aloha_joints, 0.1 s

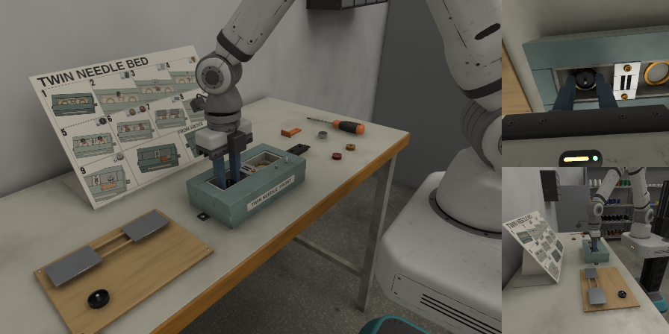R joints -27 27 115 0 39 30, 483 214 857, 0 0 -100, -5 -100 0, 29. Torso joints 436. Base. Camera 38 640 1229, 58 -65 -49, -76 -65 -4
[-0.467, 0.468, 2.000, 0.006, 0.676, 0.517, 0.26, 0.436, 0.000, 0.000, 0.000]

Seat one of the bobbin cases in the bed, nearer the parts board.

[-0.468, 0.470, 2.004, 0.006, 0.669, 0.518, 0.01, 0.436, 0.000, 0.000, 0.000]
